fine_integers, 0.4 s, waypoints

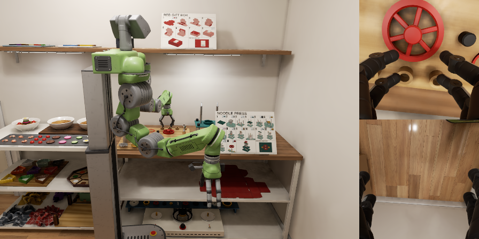R 379 -422 926, 0 0 -100, 0 100 0, 126, tips 18 -74 147, 18 74 147, -18 74 147, -18 -74 147. L 275 695 845, 0 0 -100, -100 -1 0, 53, tips 19 34 147, 18 -35 147, -18 -35 146, -18 34 146. Base. Camera 150 -1282 1522, 11 95 -30, 99 -11 1
37858,-42211,92640,0,-31396,3,12610,1844,-7384,14667,1842,7366,14673,-1842,7366,14673,-1842,-7366,14673,27470,69505,84493,-22254,22125,-30,5325,1892,3448,14656,1842,-3477,14657,-1842,-3456,14615,-1842,3424,14616,0,0,0

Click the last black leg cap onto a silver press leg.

37660,-42189,92840,-1,-31406,-15,12610,1844,-7381,14669,1842,7362,14675,-1842,7362,14675,-1842,-7362,14675,27271,69527,84493,-22251,22129,-34,5392,1889,3394,14687,1842,-3577,14645,-1842,-3406,14625,-1842,3495,14592,1428,-660,278
